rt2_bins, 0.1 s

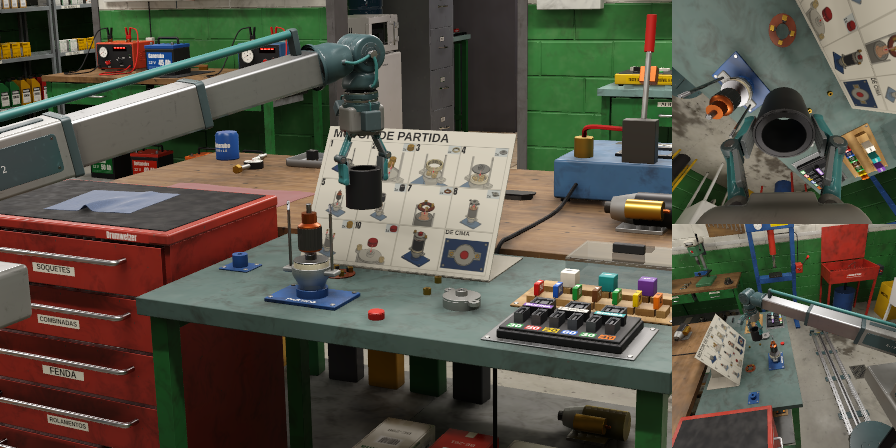R 468 765 1097, 0 0 -100, 57 82 0, 67. Base. Camera 1421 -1046 1480, -48 85 -22, 88 48 -3

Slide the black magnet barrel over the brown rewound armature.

0 118 113 135 128 128 128 103 128 128 128
